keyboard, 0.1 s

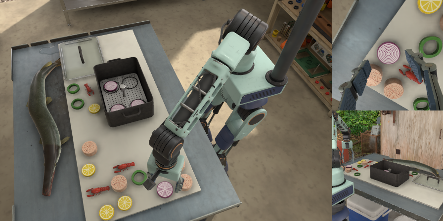R 9 870 335, 0 100 0, -94 0 33, 75. Base. Camera 957, 1 81 59, 100 -1 0

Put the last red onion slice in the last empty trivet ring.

> f5
